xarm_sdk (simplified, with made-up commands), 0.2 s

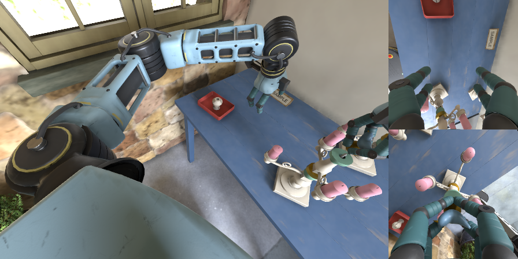R 486 -152 1111, 0 0 -100, -83 -55 0, 0, tips 20 -6 128, 19 7 129, -19 9 130, -19 -11 130. L 573 91 1066, 35 -10 -93, 89 -27 37, 80, tips 18 48 131, 19 -48 131, -19 -49 131, -19 48 131. Base. Camera 113 45 1422, 46 36 -81, 61 -79 0
right.set_servo_cartesian([486.1, -151.6, 1111.1, 179.9, -0.2, -56.5])
right.set_gripper_position(0)
right.move_thumb(19.6, -6.3, 128.3)
right.move_index(18.6, 7.1, 128.9)
right.move_middle(-18.6, 9.3, 129.7)
right.move_ring(-18.6, -10.9, 130.2)
left.set_servo_cartesian([572.7, 90.7, 1065.8, 158.4, -0.1, 73.5])
left.set_gripper_position(611)
left.move_thumb(18.5, 48.4, 131.0)
left.move_index(18.6, -48.1, 131.0)
left.move_middle(-18.6, -48.5, 131.0)
left.move_ring(-18.6, 48.4, 130.9)
base.move(0.0, 0.0, 0.0)

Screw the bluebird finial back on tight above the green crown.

right.set_servo_cartesian([486.9, -152.6, 1109.0, 180.3, -0.1, -55.0])
right.move_thumb(18.7, 0.5, 125.3)
right.move_index(18.6, -6.8, 122.0)
right.move_middle(-18.6, -5.7, 121.7)
right.move_ring(-18.6, 7.2, 121.2)
left.set_servo_cartesian([572.6, 90.7, 1065.8, 158.4, -0.2, 73.5])
left.set_gripper_position(613)
left.move_thumb(18.5, 48.7, 130.7)
left.move_index(18.6, -48.5, 130.9)
left.move_middle(-18.6, -48.9, 131.0)
left.move_ring(-18.6, 48.4, 130.6)
base.move(0.0, -0.1, 0.0)
